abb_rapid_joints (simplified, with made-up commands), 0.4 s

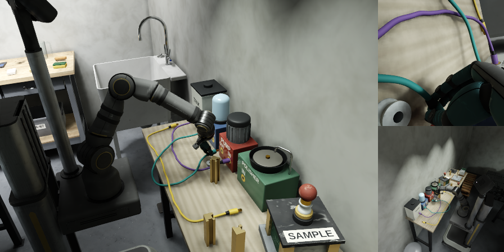R joints -29 28 -43 104 -122 -62 28, 498 21 49, 38 -13 -91, -17 96 -21, 12, tips 12 27 104, 18 50 105, 4 53 105. Torso joints 451. Base. Camera 126 -923 766, 25 83 -50, 95 -32 -5
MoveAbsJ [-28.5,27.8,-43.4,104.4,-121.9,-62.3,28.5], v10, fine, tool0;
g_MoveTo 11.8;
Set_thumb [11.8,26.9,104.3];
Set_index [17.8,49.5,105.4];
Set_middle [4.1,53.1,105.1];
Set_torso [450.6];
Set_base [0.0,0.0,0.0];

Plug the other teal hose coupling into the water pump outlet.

MoveAbsJ [-29.8,28.0,-44.3,104.3,-121.8,-61.0,34.3], v20, fine, tool0;
g_MoveTo 0.0;
Set_thumb [19.8,44.9,98.3];
Set_index [16.9,38.9,101.5];
Set_middle [4.1,46.6,102.8];
Set_base [0.1,-0.1,0.0];
